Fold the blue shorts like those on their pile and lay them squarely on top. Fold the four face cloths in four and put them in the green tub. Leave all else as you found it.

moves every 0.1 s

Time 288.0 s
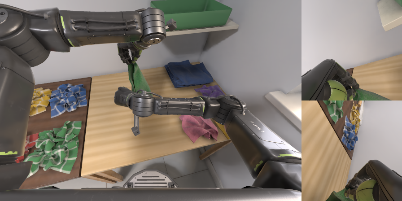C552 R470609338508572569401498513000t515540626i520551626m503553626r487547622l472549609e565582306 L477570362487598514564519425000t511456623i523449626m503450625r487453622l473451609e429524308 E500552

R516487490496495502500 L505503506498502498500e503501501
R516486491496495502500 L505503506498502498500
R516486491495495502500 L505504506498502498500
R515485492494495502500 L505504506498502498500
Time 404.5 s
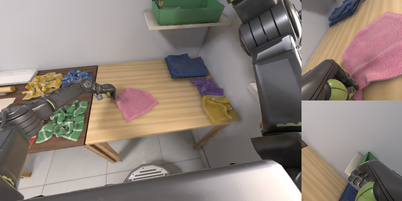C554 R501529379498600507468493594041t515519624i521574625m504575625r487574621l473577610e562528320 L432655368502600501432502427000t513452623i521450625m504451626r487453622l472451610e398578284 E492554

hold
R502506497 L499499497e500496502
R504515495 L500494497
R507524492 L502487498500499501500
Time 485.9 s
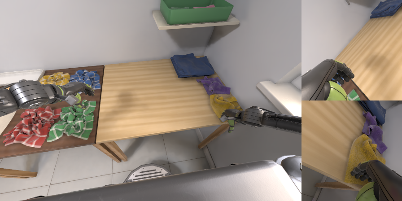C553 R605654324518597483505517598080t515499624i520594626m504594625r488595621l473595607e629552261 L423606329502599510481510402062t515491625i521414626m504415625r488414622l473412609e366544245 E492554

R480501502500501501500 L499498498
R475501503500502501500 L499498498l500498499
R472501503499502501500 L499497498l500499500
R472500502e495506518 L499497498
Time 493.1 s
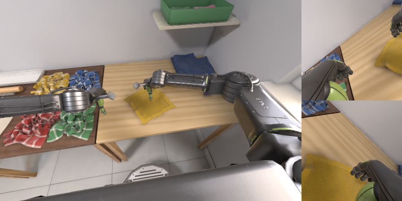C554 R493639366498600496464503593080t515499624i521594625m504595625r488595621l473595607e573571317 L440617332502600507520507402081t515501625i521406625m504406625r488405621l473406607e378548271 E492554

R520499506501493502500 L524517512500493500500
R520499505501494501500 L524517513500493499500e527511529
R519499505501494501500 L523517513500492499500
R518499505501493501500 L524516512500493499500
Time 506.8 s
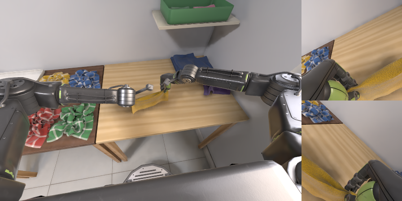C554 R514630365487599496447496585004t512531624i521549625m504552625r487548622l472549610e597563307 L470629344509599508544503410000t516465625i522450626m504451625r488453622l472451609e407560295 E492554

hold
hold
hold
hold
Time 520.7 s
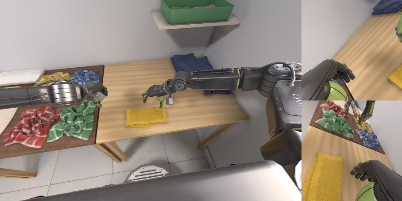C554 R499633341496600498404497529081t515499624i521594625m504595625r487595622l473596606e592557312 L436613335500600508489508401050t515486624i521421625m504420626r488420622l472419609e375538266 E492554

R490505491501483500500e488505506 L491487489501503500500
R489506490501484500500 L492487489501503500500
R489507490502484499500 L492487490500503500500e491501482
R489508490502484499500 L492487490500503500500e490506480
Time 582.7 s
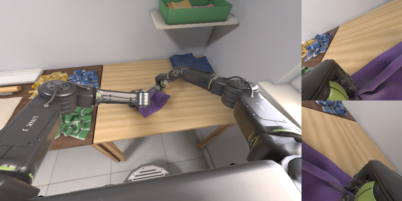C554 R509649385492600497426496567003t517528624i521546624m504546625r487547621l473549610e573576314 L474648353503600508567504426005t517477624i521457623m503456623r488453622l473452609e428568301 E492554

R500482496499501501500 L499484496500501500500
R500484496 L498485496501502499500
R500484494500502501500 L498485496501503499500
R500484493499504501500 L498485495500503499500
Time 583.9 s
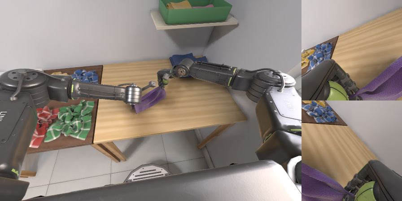C554 R511632375489599495437496578002t516529624i521546624m503546625r487547621l473549610e588565312 L471631348507599509555504417005t518477624i521457623m503456623r488453622l473452609e415557300 E492554

R500490488499503500500 L494491494500503499500t500474492
R500493491500502501500t502528489 L497493495500502499500
R500496494 L498496497
R500498497500500500500
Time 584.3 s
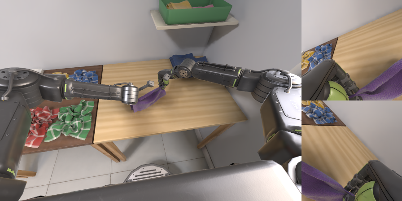C554 R511630372488599496439496579002t516529624i521546624m503546625r487547621l473549610e592564310 L470629346509599509553503415005t518477624i521457623m503456623r488453622l473452609e411555299 E492554

hold
hold
hold
hold
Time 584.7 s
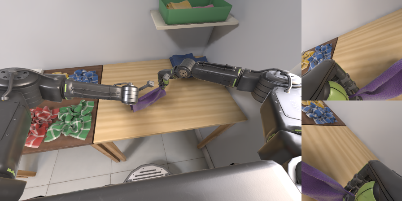C554 R511630372488599495439496579002t516529624i521546624m503546625r487547621l473549610e591564310 L470629346508599509553503415005t518477624i521457623m503456623r488453622l473452609e411555298 E492554

hold
hold
hold
hold
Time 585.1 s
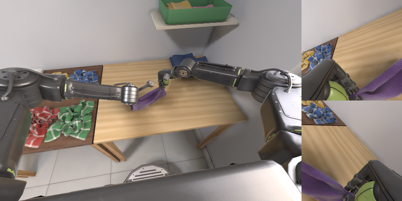C554 R511630372488599495439496579002t516529624i521546624m503546625r487547621l473549610e591564310 L470629346508599509553503415005t518477624i521457623m503456623r488453622l473452609e411555298 E492554

hold
hold
hold
hold
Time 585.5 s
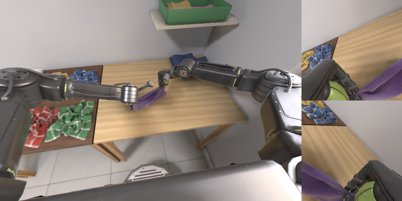C554 R511630372488599495439496579002t516529624i521546624m503546625r487547621l473549610e591564310 L470629346508599509553503415005t518477624i521457623m503456623r488453622l473452609e411555298 E492554

hold
hold
R500499495500501500500 L498499497500501500500
R500499490500502500500e503498499 L498499493500502500500
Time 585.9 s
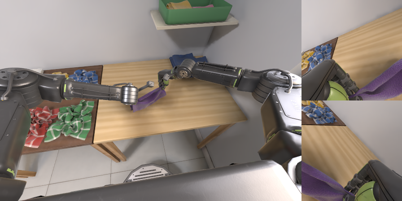C554 R511630371488599495440496580002t516529624i521546624m503546625r487547621l473549610e592564310 L470629346508599509552503415005t518477624i521457623m503456623r488453622l473452609e411555298 E492554

R500499484500503500500e507498496 L497499490500503500500
R501498480500504500500e509500494 L496498487501504499500
R501499478500505500500e509503493 L496498486501505499500
R500499479499505501500e509503493 L496499486500505499500
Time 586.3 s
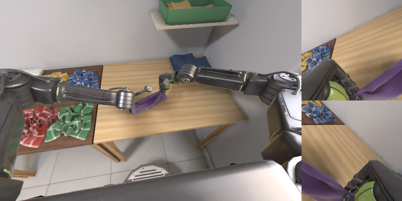C554 R512629363487599496445496584002t516529624i521546624m503546625r487547621l473549610e596564308 L469629341510599510547504412005t519477624i521457623m503456623r488453622l473452609e407554297 E492554

R501499479499505501500 L496500487500505499500
R501499479500504500500 L496500487500505499500
R501499479500504500500 L496500486500505500500
R500500479499505501500 L497499486500504500500
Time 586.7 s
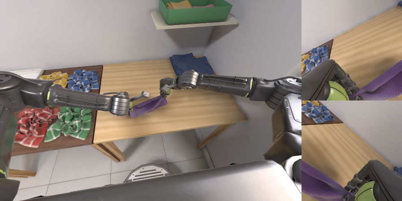C554 R513629355486599497451496587002t516529624i521546624m503546625r487547621l473549610e600565304 L468629335511599509540504409005t519477624i521457623m503456623r488453622l473452609e403554294 E492554

R501500479499505501500 L497499486500504499500e493497496
R500500479500504500500 L497500486500505499500
R500500479500504500500 L497500486500505499500
R500500479499504500500 L497499486500505499500
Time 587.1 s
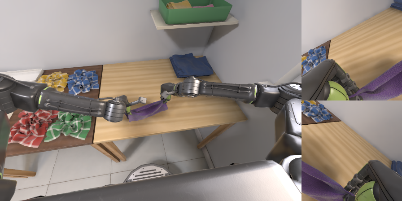C554 R513630346485599497457496590002t515529624i521546624m503546625r487547621l473549610e603567301 L467629330513599509534504406005t519477624i521457623m503456623r488453622l473452609e400553292 E492554

R501499479499505500500 L497499487500505499500
R501499479499505500500 L497500487500504500500
R500500480499504501500e503502496 L497500486499504500500
R500501480499504501500e501502497 L497500486499504499500
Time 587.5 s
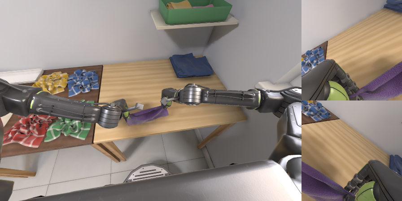C554 R514630338483599497464497593002t515529624i521546624m503547625r487547621l473549610e605569299 L466629324514599507528503404005t519477624i521457623m503457623r488453622l473452609e396554290 E492554

R500501479499504500500 L497500487500504499500
R499501479499503499500 L497501486499505499500
R499501479499503500500 L497501486499505499500
R499501479499504500500 L497501487499504499500e494498495
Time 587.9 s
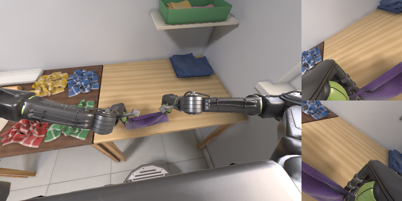C554 R514631329483599497469498595002t515529624i521546624m503547625r487547621l473549610e606571297 L465630319516599505521502402005t520477624i521457623m503457623r488453622l473452609e393554287 E492554

R499502479499504500500 L497502487499504500500e495498496
R499502479499504500500 L498502487499504500500e496500496
R500503480499503500500 L499502486499504499500e494501495
R500503480499503500500 L499502486499504499500
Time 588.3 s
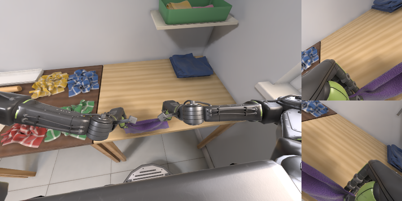C554 R514632321483598497475499597002t515529624i521546624m503547625r487547621l473549610e606574296 L465631313517599503515501401005t520477624i521457623m503457623r488453622l473452609e390554285 E492554

R501503479499503500500 L499503485499504499500
R502503479499503500500 L501503484499503499500
R503504478498502499500 L502503482499502500500
R503504478e501504497 L502504480e502506501
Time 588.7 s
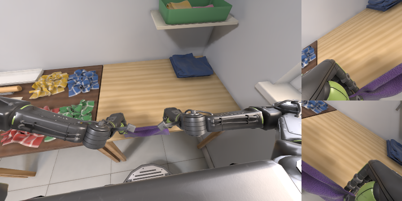C554 R515634312483598495478501598002t515529624i521546624m503547625r487547621l473549610e606578294 L465633306517599501511499401005t520477624i521457623m503457623r488453622l473452609e389556284 E492554

R502505478499500500500e501504496 L502505479499501500500
R503506479498501500500e501505495 L502506480498501500500
R502508483 L502508484498501500500
R501510489499500499500 L501510489
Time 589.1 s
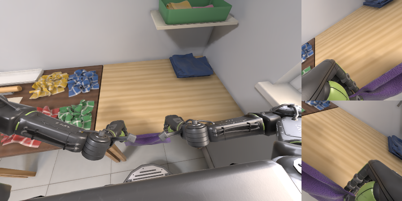C554 R516637304483598494479503598002t515529624i521546624m503547625r487547621l473549610e606580292 L466636299517598499510497401005t520477624i521457623m503457623r488453622l473452609e390560284 E492554

R501515494 L501514494499501500500e498517494
R500519497 L501519497e496522491
R500519499 L500519498
R500515500 L499515500
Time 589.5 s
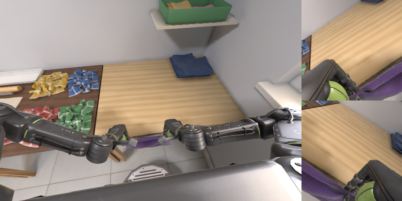C554 R517645303484598493479504598002t515529624i521546624m503547625r487547621l473549610e606583290 L467644298517599498510496401005t520477624i521457623m503457623r488453622l473452609e390568282 E492554

R500510506 L499510506
R499506513 L498506512
R497503519 L497503519
R496502522 L496502523e500491503
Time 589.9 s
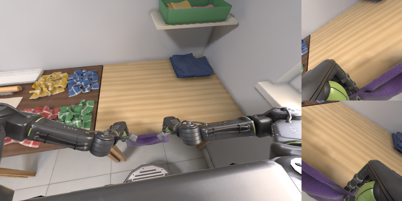C554 R516648310484598493479504598002t515529624i521546624m503547625r487547621l473549610e605584291 L466647305517599498510496401005t520477624i521457623m503457623r488453622l473452609e390568282 E492554

R497501522 L496501522e501491504
R498500520 L497501520e501492504
R498499519 L498500519e502493504
R497499519500500499500 L498500518e502493504
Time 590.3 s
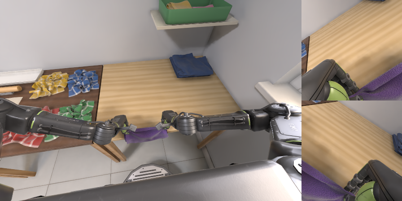C554 R514649319484598493479504598002t515529624i521546624m503547625r487547621l473549610e603582294 L464648313517598498510496401005t520477624i521457623m503457623r488453622l473452609e391565283 E492554

R497500519 L497500518
R497500519 L497500519499500501500
R497499519499500500500e494495509 L497500519
R498500519e493494510 L497499519
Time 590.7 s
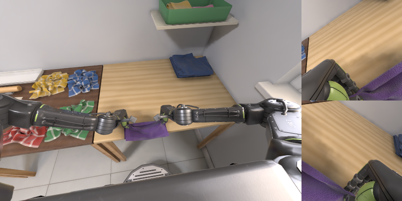C554 R513649327485599491478505598002t515529624i521546624m503547625r487547621l473549610e600581297 L463649322516599497510495401005t520477624i521457623m503457623r488453622l473452609e392563285 E492554

R497500519500500499500 L497500519499500501500
R497501518499500498500 L498501519
R497501518499500498500 L498501519498501501500
R497502519499500498500 L497502519498501501500e509494508
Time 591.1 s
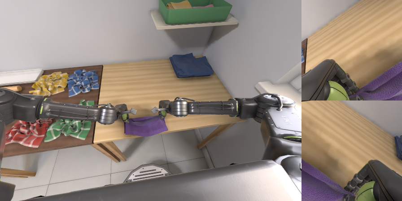C554 R511650335488599490478507597002t515529624i521546624m503547625r487547621l473549610e597580301 L462649331515599494509493401005t520477624i521457623m503457623r488453622l473452609e394561287 E492554

R498503519498500498500 L497503518498500501500e509494508
R497503518 L498503517498500501500e510496508
R498502514499500499500 L498502515e509496507
R498501509499500499500 L498501510499500501500e507498505
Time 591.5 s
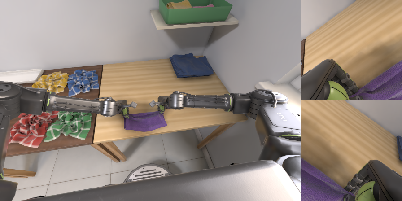C554 R510652343490599487478510597002t515529624i521546624m503547625r487547621l473549610e593579304 L460651338514599492509490401005t520477624i521457623m503457623r488453622l473452609e398558290 E492554

R499500504 L499500504
R500499501
hold
hold
hold
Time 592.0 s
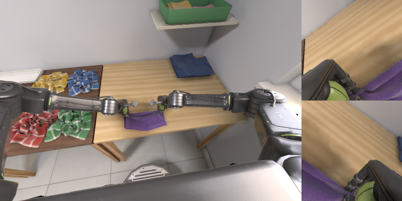C554 R510652344490599487478510597002t515529624i521546624m503547625r487547621l473549610e592579305 L460651338513599491509490401005t520477624i521457623m503457623r488453622l473452609e399558291 E492554

hold
R500500499
hold
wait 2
R500499500501500500500t503524491i498489495m501496497r500502501l499502500 L500499501t498477493i499507496m501501499r499497500l499497500
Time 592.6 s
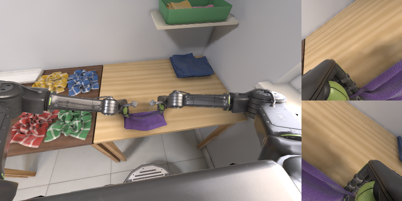C554 R510652344490599487478510597002t515529624i521546624m503547625r487547621l473549610e592579305 L460651338513599491509490401005t520477624i521457623m503457623r488453622l473452609e399558291 E492554

R500499502t502509497i500508502m500510501r499512502l495513502 L499499503501500500500t496489497i501488503m500488502r498486501l497489502
R500498504t501492500i500526502m499529503r498527501l498527501 L499498504t495504500i501475503m500471503r499472501l498476501
R499498504501500500500t501484501i500529502m500529501r499532501l501528500 L499498503501500501500t495510501i500470502m500465503r500470501l500474500
R499498504t500480502i499525499m501522499r501521499l503519498 L500498504t496516502i499475500m501474500r501481499l501482499
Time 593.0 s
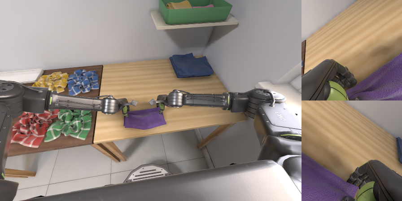C554 R510652345490599489478509597037t515521624i521571627m503574627r486576623l471576611e591579305 L460651340512599492509491401037t516481624i521431626m503426627r486425623l471427610e399558291 E492554

R499498503501500500500t499489501m501510498l502509498 L499498504t499509501i499484499m501488499r501492498l501490499
R499497503i500505499 L499498503501500500500t500503500i500493500m500498499r501497499l501493499
R499498503501500499500m500501500 L499498503l501495499
R499498504 L499498503501500500500t500499500m500501500r500499500
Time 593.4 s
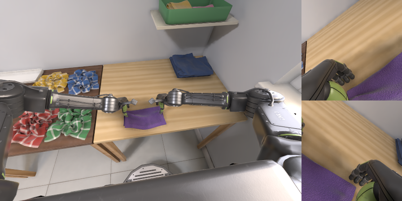C554 R510652347491599490478508597051t515514625i521580626m504580626r487580622l472582609e591579306 L459651342512599493509492401051t515486624i521420626m504420625r488420622l472418609e400558292 E492554

R500498504501501500500 L500498504
R500498504502501500500 L500498504501500501500
R500498503 L500498503502500501500
R499498503501500500500 L500498503
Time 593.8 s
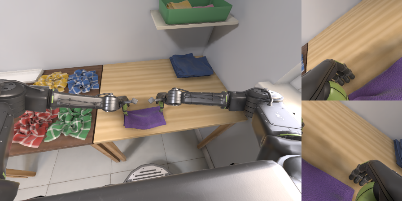C554 R509651349491599491479506598051t515514625i521580626m504579626r487580622l472582609e590579306 L459650344511599495509494401051t515486625i521420626m504421625r487420622l472418609e400558292 E492554

R499498503 L499498503
R499498503501500500500 L499498503501500500500
R499498503 L499498503
R500498502501500500500
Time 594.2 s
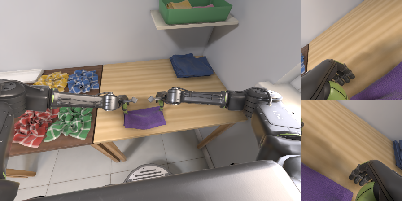C554 R509651351491599492479506598051t515514625i521580626m504579626r487580622l472582609e589579306 L459650346511599496509495401051t515486625i521420626m504421625r487420622l472418609e400558292 E492554

L500498500
hold
L500499499
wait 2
R499496503501500500500 L499496504501500500500
